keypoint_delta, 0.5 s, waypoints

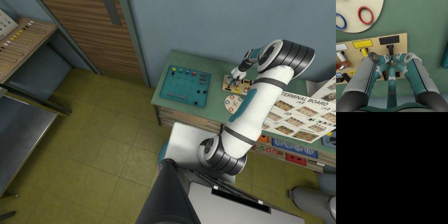R 515 765 559, 0 100 0, -19 0 98, 20, tips 0 -18 147, 17 -6 146, 10 14 147, -10 15 146, -17 -5 146. Base. Camera 818, 0 93 36, 100 0 0

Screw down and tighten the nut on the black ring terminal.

R501500500528500526468500474i499500500m500500500r500500500l500500499 B500500500
